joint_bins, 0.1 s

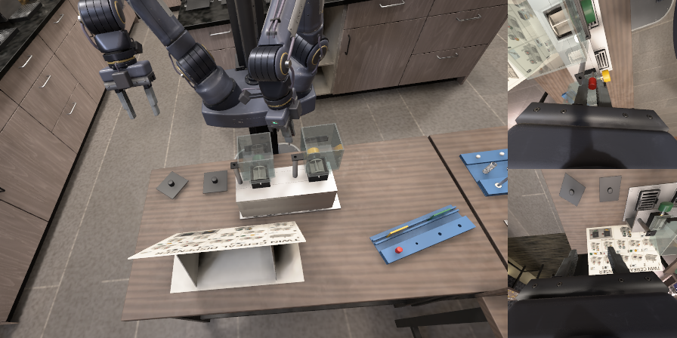R joints -27 -13 -20 107 -28 69 10, 378 -299 402, 34 0 -94, 0 100 0, 56. L joints -54 31 -32 96 -14 67 97, 435 83 296, 7 18 -98, -92 40 1, 14. Torso joints 572. Base. Camera 896 22 832, -56 -7 -83, 6 99 -13

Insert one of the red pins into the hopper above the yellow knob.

128 128 128 128 128 128 128 130 130 134 126 121 128 131 132 0 128 128 128 128
